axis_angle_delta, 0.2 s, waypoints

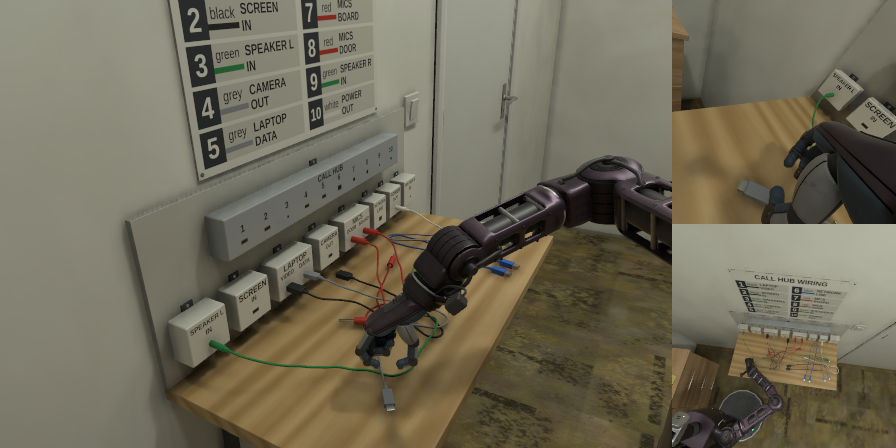R 477 -17 919, -12 13 -98, 73 68 0, 13, tips 15 21 91, 14 58 91, 6 36 62, -8 33 55, -18 32 50. Base. Camera 63 436 1422, 69 -61 -40, -68 -74 -5

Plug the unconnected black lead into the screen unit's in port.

position: 0.0 0.1 0.0; rotation: 0.36 -0.66 -0.66 0.7; gripper: 1.4; thumb: 0.0 0.0 -0.1; index: -0.1 0.0 0.1; middle: 0.0 0.0 0.0; ring: 0.0 0.0 0.0; little: 0.0 0.0 0.0
base: 0.5 -3.8 1.9
